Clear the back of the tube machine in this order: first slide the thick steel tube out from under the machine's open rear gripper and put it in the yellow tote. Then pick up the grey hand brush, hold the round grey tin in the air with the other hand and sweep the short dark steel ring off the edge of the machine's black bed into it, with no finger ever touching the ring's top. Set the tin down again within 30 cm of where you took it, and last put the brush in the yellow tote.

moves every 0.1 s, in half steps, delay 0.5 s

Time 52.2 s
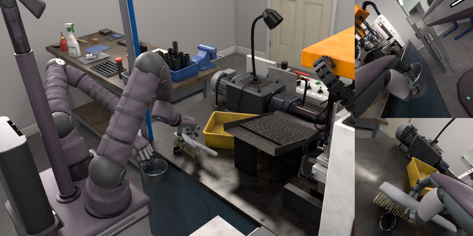C530 R485731601509599507578489562030t515519640i524564640m507564640r491535558l477535552e462608523 L433753586522594474436534569000t516465639i520450641m504456639r488455637l473449620e344645636

R490498490
R482498483
R476496478
R471496475
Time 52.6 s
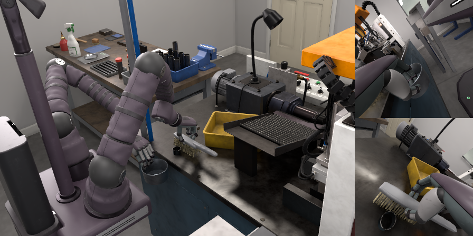C530 R485731601509599507578489562030t515519640i524564640m507564640r491537558l477535552e462608523 L433753586522594474436534569000t516465639i520450641m504456639r487455636l472449620e344645636

R467498473
R467498473 Ll501501500
R467498473
R468496471500502500500
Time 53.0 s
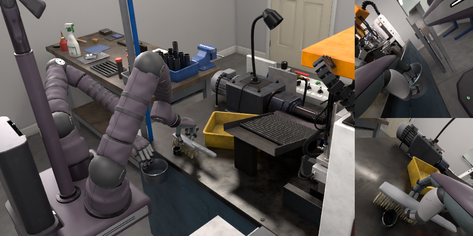C530 R483731599509599507578489562030t515519640i524564640m507564640r491537558l477535552e461607522 L433753586522594474436534569000t516465639i520450641m504456639r487455636l472449620e344645636

R470496472
R470498472
R467498473
R467498473
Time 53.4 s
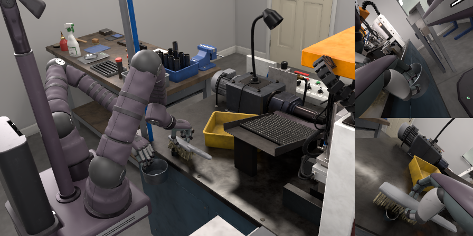C530 R478731595509599507578489562030t515519640i524564640m507564640r491537558l477535552e459605521 L433753586522594474436534569000t516465639i520450641m504456639r487455636l473449620e344645636

R469498474
R476498478
R482498483
R488496489
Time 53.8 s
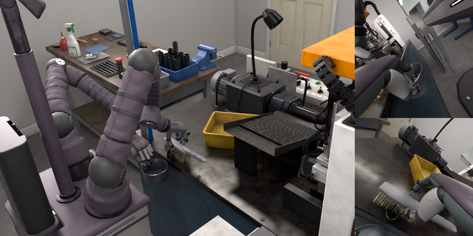C530 R473731591509599507578489561030t515519640i524564640m507564640r491537558l477535552e457604520 L433753586522594474436534569000t516465639i520450641m504456639r487455636l473449620e344645636

hold
hold
Lr502507496l499500500
hold
